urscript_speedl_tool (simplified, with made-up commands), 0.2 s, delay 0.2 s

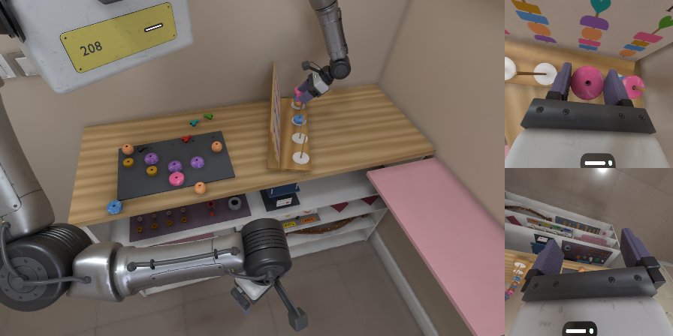R 26 598 195, 0 100 0, -73 0 -69, 94. L 210 678 966, -67 74 5, 7 0 100, 53. Base. Camera 1679, 1 76 65, 100 -1 0

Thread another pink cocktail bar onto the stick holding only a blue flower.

right: speedl(in_tool([0.000, 0.000, 0.000, 0.00, 0.00, 0.00]), a=5)
right: rq_move(0)
left: speedl(in_tool([-0.091, -0.001, 0.107, 0.00, 0.00, 0.00]), a=5)
left: rq_move(118)
set_base([0.000, 0.000, 0.00])
